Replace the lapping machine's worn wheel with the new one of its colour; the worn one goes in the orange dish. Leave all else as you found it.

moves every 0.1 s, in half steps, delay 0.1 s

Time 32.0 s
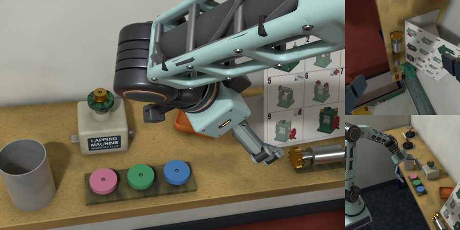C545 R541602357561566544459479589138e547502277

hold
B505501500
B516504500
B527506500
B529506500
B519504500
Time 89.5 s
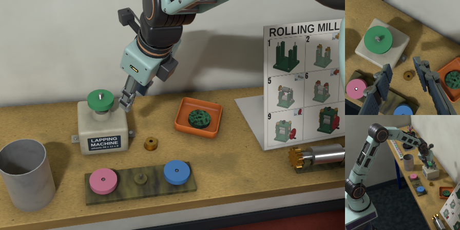C545 R492635398482595525550487585046e536518317

R530554496486472480500
R526556496486472482500
R518554496484472484500
R512550498486476486500
R506540498488482490500
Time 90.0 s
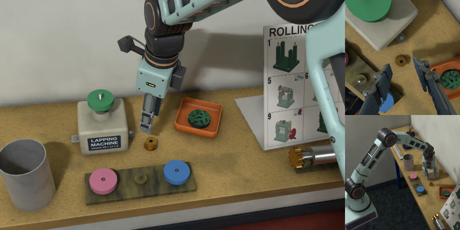C545 R499648397494599509526493596046e535527326

R504532498492486492500
R502522500494488494500
R500514500496492496500
R500508500
hold
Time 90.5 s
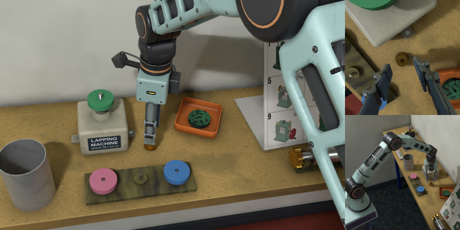C545 R500656396500600500512500599046e532535332

hold
R500510500
R500520500
R502526498
R502526498
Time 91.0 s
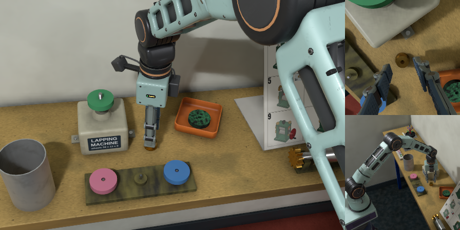C545 R500658396500600500512500599046e532537333

R500522500
R500514500
R500506500
hold
R500500500500500500469
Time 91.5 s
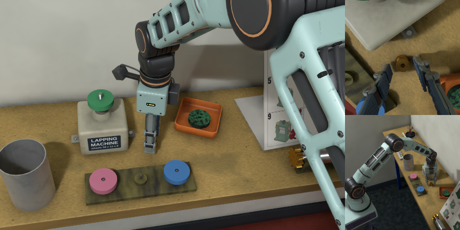C545 R500663396500600500512500599046e531539334

hold
hold
hold
hold
hold
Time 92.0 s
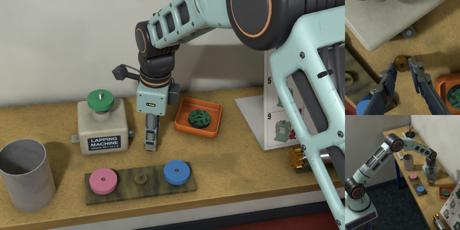C545 R500663396500600500512500599027e531539334

hold
hold
hold
hold
R500492500
R500482500500498500500
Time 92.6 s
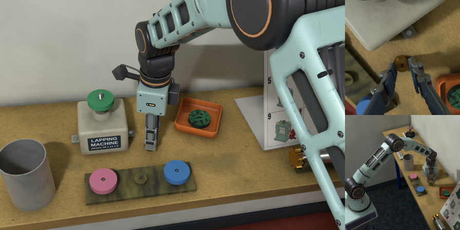C545 R500663396500600500512500599026e531539334

R498466500500488500500
R498456500498476500500
R496446502498470500500
R492442502500468500500
R486438502500466500500
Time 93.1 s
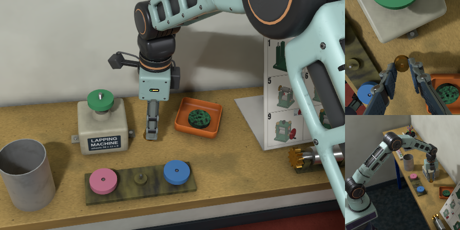C545 R500652396500600500494500600026e534534332

R484442502500464500500
R480444504500464500500
R474448504500466500500
R470448506500466500500
R464452506500466500500
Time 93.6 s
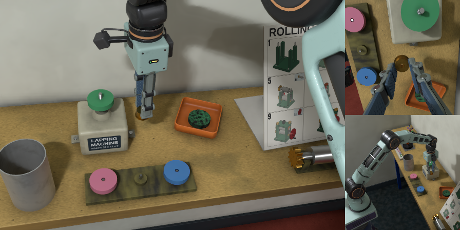C545 R494636397500600500461500592026e536530329

R460458506500466500500
R454464506500466500500
R450470508500466500500
R448476510500466500500
R448486510500468502500
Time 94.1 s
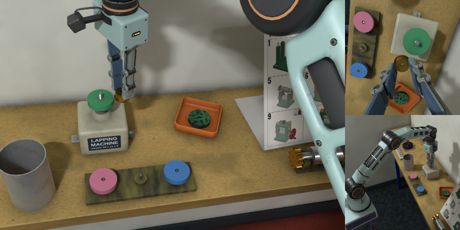C545 R482626399501600500433500574026e533533330

R452496508500472502500
R464504506500478500500
R474510504500482500500
R484510502500488500500
R494508502502494500500
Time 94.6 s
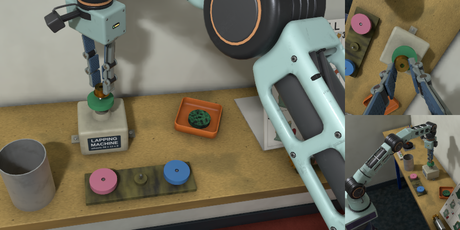C545 R472626401501600500418501558026e526542334

hold
R500500500500498502500
hold
hold
R500502500
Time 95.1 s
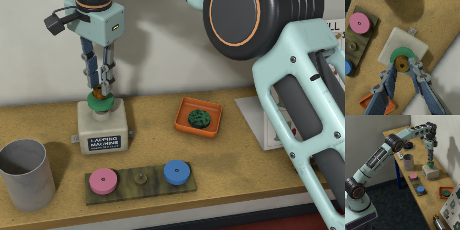C545 R471627401500600500417500556026e526543334

R498506500500502500500
R500508502500506500500
R500512500500512500500
R498514500500524498500
R498514500498534498500
R500514500498536500500
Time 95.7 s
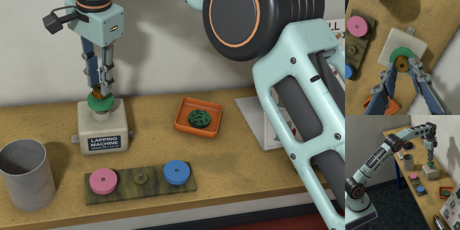C545 R471627402500600501423499564026e526543334

R502516498498536500500
R502516500498538500500
R502518500498538498500
R500512500500538500500
R498512500502534500500
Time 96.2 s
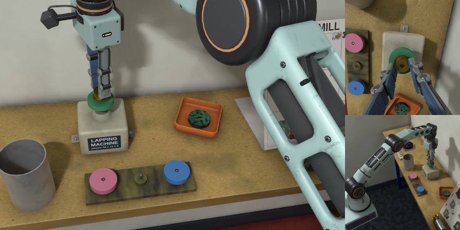C545 R471629402500600499449501586026e524544334

R498514500500522500500
hold
hold
R498502500500484500500
R498492500500464500500
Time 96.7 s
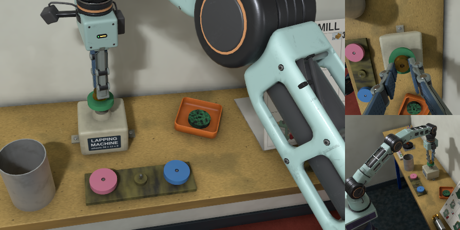C545 R471629402500600500463500593026e524544333

R498488500500436500500
R496488498502416500500
R496490498500434500500
R494500500500466500500
R494504498500490502500
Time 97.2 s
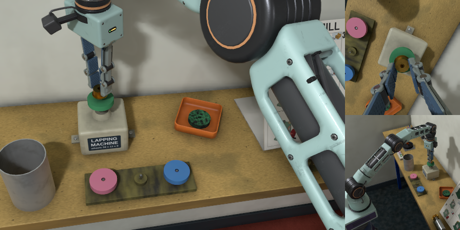C545 R471627402501600500421500562026e525544334

R496506498500508502500
R494504498498524502500
R494504498498534502500
R494502496500538502500
R496500496500538502500
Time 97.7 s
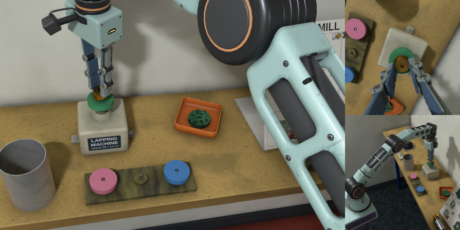C545 R471629402500600500427501569026e525545334

R496502498500538500500
R496504500500538500500
R494508500500538502500
R494514500500536502500
R494514500500522502500
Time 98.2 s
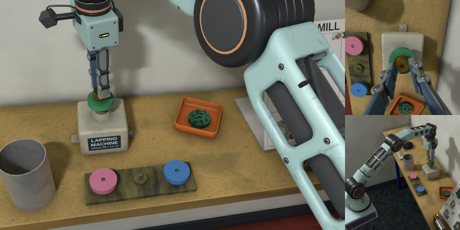C545 R471629402501600500458500591026e524544333

hold
hold
R494514500500546502500
R494514500500592502500
R494512500500608500500
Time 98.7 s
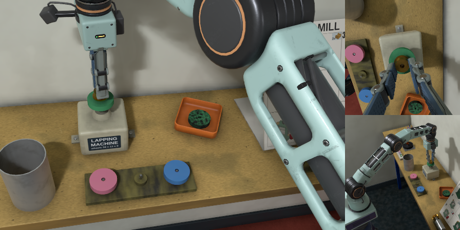C545 R471629402500600500475500597026e523544333

R494512500500606500500
R496510500500608500500
R496510502500608502500
R496510502500608502500
R498510502500608500500e480504486
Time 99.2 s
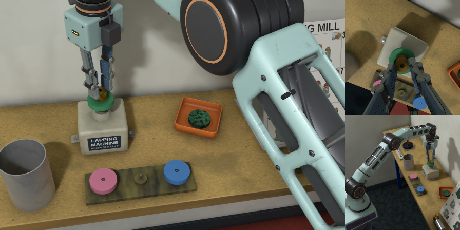C545 R471629401500600500568500573026e520544330

R498510502500606500500
R498510504500608500500
R498510504500608502500
R500510504500608502500
R500508504500608500500
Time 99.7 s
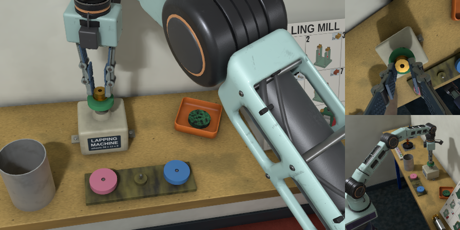C545 R471629401500600500596500473026e515545327

R502508504500606500500
R502508502500608500500
R502508502500608500500
R502508502500608500500
R502508502500608498500
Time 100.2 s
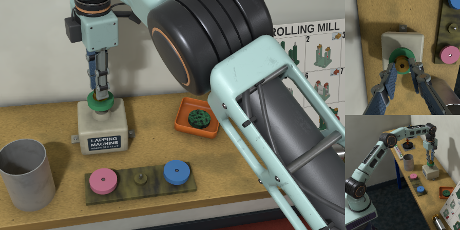C545 R470630401499600500529500404026e511545325

R504508500500610498500
R504508500500602500500
R504508500500572500500
R504508500498540498511
R502508500498520498500
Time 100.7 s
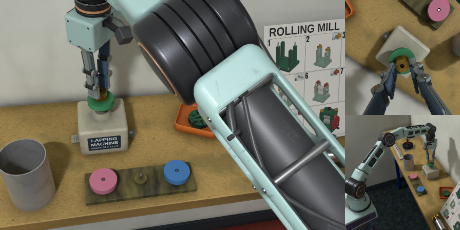C545 R470630401499600501453500412026e509546323

hold
R500502498
hold
hold
hold
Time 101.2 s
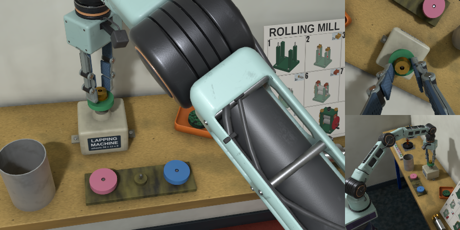C545 R471631401500600500445500416037e509547323

R502500500500454500500
R500500500500408500500
R500500502500394500500
R500500502500392500500
R500500500500390500500
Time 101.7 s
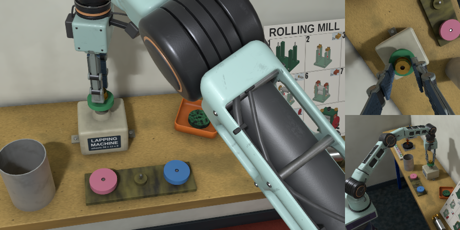C545 R471631401500600500517500402037e511546325

R500498500500390500500e508496504
R500500500500390500500
R500502500500390500500
R502500500500392500500
R500500500500394500500
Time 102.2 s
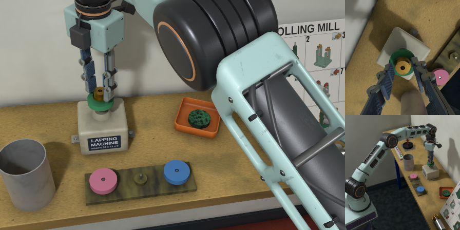C545 R471631401500600500594500465037e515545327

R500500500500392500500
R500500500500392498500
R500500500500390500500
R500500500500390500500
R502500500500392500500
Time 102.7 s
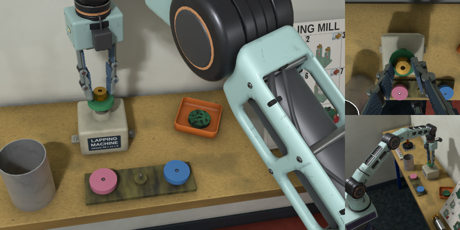C545 R471631401500600500583500555037e518544329

R500500498500392500500
R500500500500390500500
R500500500500392500500
R500502500500392500500
R500502500500392500500
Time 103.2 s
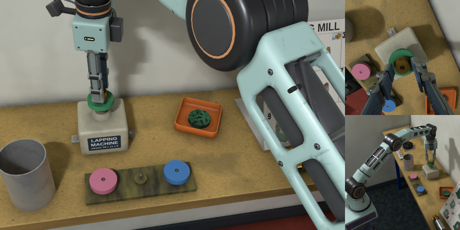C545 R471631401500600500485500599037e523544332

R500500500500392500500
R500498500500390500500
R500500500502390500500
R500500500500392500500
R500500500500394500500
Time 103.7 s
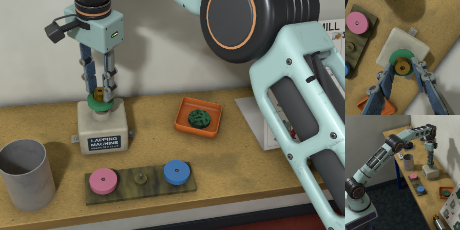C545 R471631401500600500411500546037e526544335

R500500500500398500500
R500500500500428500500
R498500500500462500500
R500502500500486500500
R500500500500496500500
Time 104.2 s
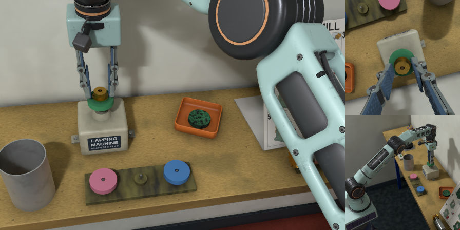C545 R471630402500600500402500482037e528545337

R500500500
R500500500500500500478
hold
hold
hold
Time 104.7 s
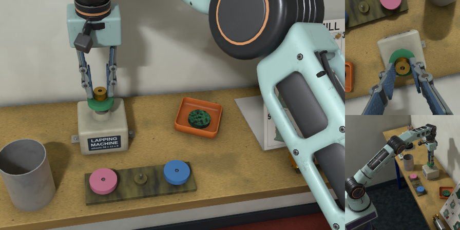C545 R471631402500600500402500481027e528545337

hold
hold
hold
hold
R500500500500546500500
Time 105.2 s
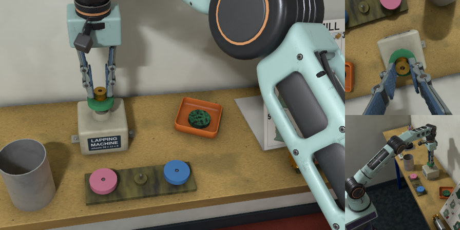C545 R471631402500600500402500481026e528545337

R500500500500594500500
R500500500500608500500
R500500500500610500500
R500500500500610500500
R500500500500608500500
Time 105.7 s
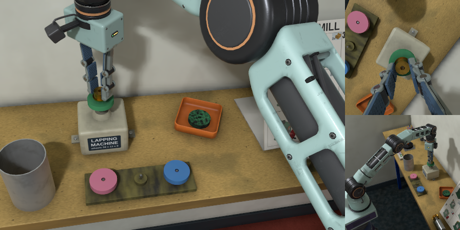C545 R471631401500600500422500562026e526545335

R500500500500608500500
R500500500500608500500
R500500500500608500500
R500500500500610500500
R500500500500608500500
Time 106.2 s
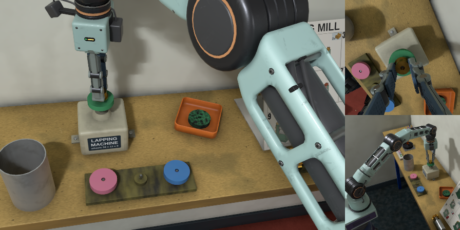C545 R471631401500600500514500599026e522544332

R500500500500608500500
R500500500500610500500e480500484
R500500500500608500500
R500500500500608500500
R500500500500608500500
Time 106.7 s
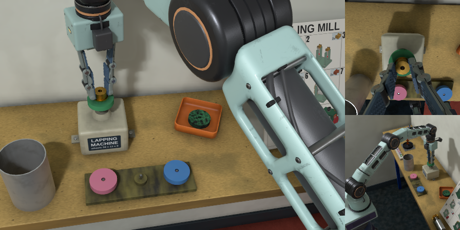C545 R471631401500600500592500539026e517544329

R500500500500610500500
R500500500500608500500
R500500500500608500500
R500500500500608500500
R500500500500608500500
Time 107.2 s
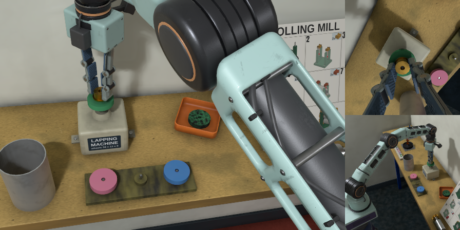C545 R471631401500600500574500433026e513545326

R500500500500610500500
R500500500500610500500
R500500500502608500500
R500500500502608500500
R500498500500602502500
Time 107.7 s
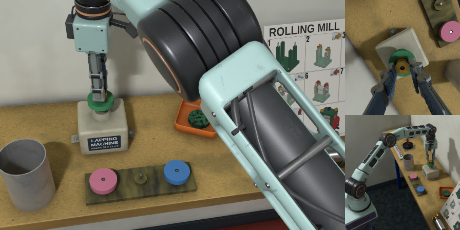C545 R471631401500600500489500401026e510546324

R500498500500572500500
R500498500500538500511
R500498500500516500500
R500500500
hold
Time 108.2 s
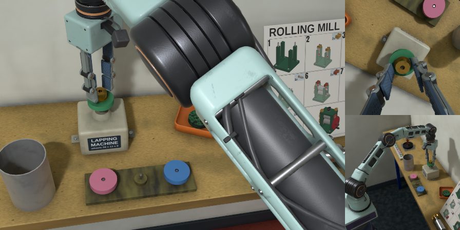C545 R471631401500600500445500416037e509547323

hold
hold
R500500500500454500500
R500500500500408500500
R500500500500392500500
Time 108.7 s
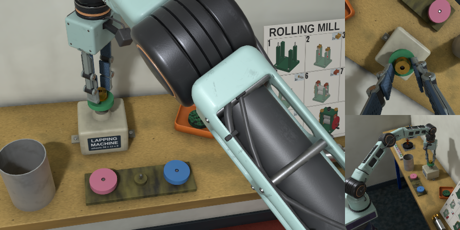C545 R471631401500600500467500406037e509547324

R502500500500392500500
R500500500500390500500
R500500500500390500500
R500500500500390500500e508496504
R500500500500392500500
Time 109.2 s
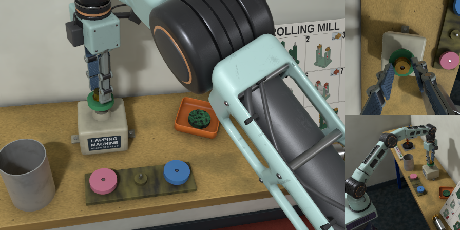C545 R471631401500600500565500424037e513545326

R500500500500392500500
R500500502500390500500
R500500500500392500500
R500500500500392500500
R500498500500392500500
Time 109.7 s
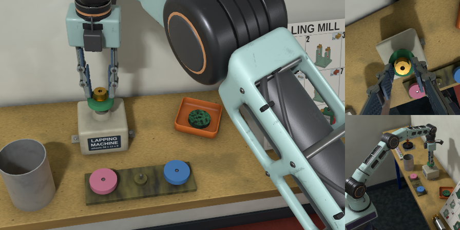C545 R471631401500600500599500517037e516544328

R500500500500390500500
R500500500500392500500
R500500500500392500500
R500500500500392500500
R500500500500392500500
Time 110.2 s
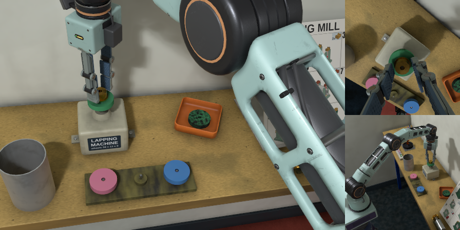C545 R471631402500600500536500593037e520544331

R500500500502392500500
R500500498502390500500
R500500500500392500500
R500502500500392498500
R500502500500392500500
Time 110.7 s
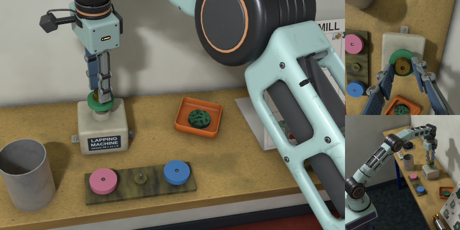C545 R471631402500600500438500579037e524544333

R500500500500390500500
R502500500500392500500
R500500500500398500500
R500500500500428500500
R500500500500462500500
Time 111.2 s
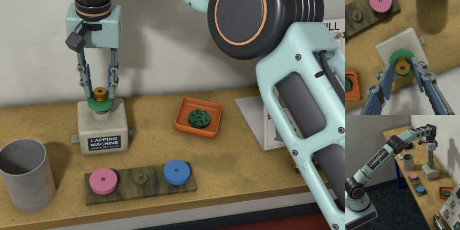C545 R471631402500600500400500492037e528545336

R500500500500484500500
hold
hold
R500500500500502500478
hold
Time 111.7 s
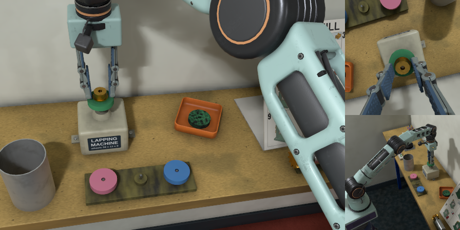C545 R471631402500600500402500481037e529545337

hold
hold
hold
hold
hold
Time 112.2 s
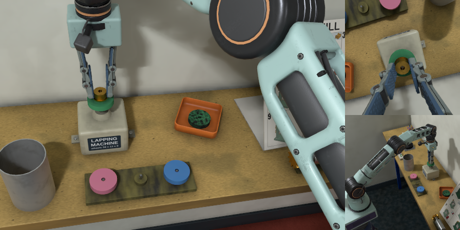C545 R471631402500600500402500481027e528545337

hold
hold
hold
hold
hold
R500500500500546500500
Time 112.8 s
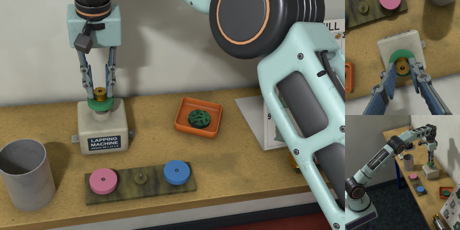C545 R471631402500600500402500481026e528545337

R500500500500592500500
R500500500500608500500
R500500500500608500500
R500500500500608500500
R500500500500608500500
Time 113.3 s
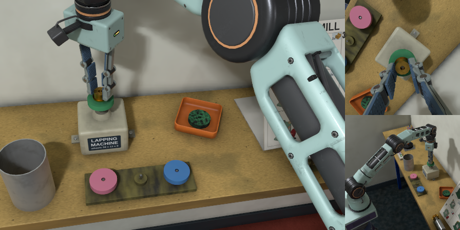C545 R471631401500600500422500562026e525544334

R500500500500608500500
R500500500500610500500
R500500500500610500500
R500500500500608500500
R500500500500610500500
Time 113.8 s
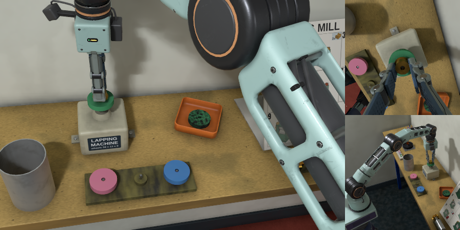C545 R471631401500600500503500600026e522544332

R500500500500610500500
R500500500500608500500e482502486
R500500500500608500500
R500500500500608500500
R500500500500608502500
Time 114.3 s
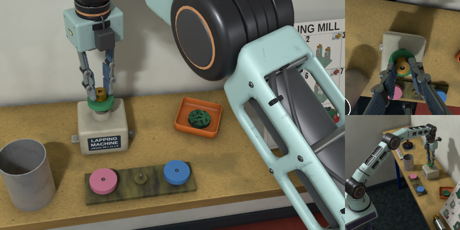C545 R471631401500600500592500539026e517545329

R500500500500608500500
R500500500500610500500
R500500500502610502500
R500500500500608500500
R500500500500610500500
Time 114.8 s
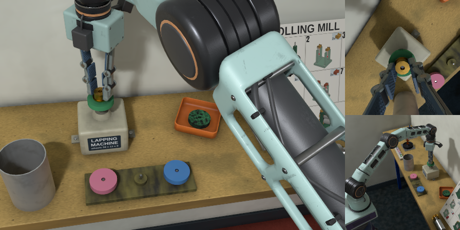C545 R471631401500600500580500441026e513546327

R500500500502610500500
R500500500500608500500
R500500500500608500500
R500500500502608500500
R500500500502604500500
